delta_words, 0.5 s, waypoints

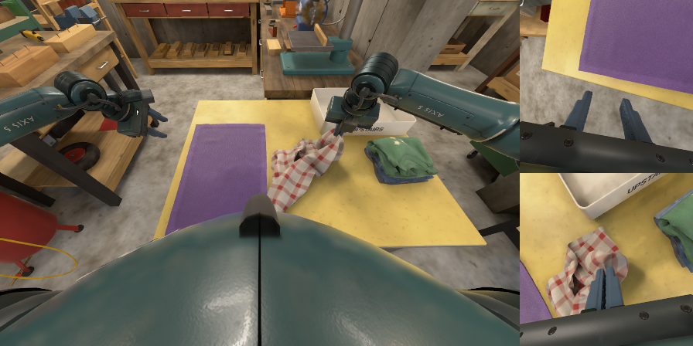R 238 359 411, 11 93 34, 95 -1 -30, 2. L -309 369 444, 25 84 48, 1 49 -87, 43. Base. Head 0 54. Camera 1324, 0 81 58, 100 0 0

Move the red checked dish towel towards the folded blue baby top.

R right 27 down 65 near 28 tipnear 4 tipleft 1 open 1 L right 0 B500500500 E500500
